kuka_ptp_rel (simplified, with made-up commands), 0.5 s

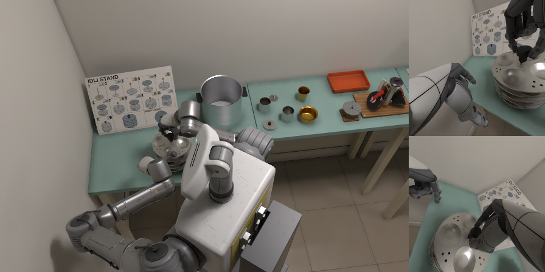R joints 6 33 -10 134 25 -92 24, 512 -308 193, 0 0 -100, 99 16 0, 16, tips 15 28 134, 17 71 135, 7 48 68, -11 47 61. L joints 64 16 -93 112 19 -85 121, 486 -157 144, -1 -25 -97, -100 3 1, 61, tips 10 1 134, 16 -103 136, 7 -47 80, -11 -44 71. Torso joints 900. Base. Camera -208 413 1564, 35 -47 -81, -84 -54 -5

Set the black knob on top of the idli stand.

R: PTP_REL {A1 -0.43, A2 -0.14, A3 -0.21, A4 -0.61, A5 -0.36, A6 0.91, A7 -0.32}
R: GRIP(0.5)
L: PTP_REL {A1 0.02, A2 -0.05, A3 0.03, A4 -0.16, A5 0.08, A6 0.11, A7 -0.06}
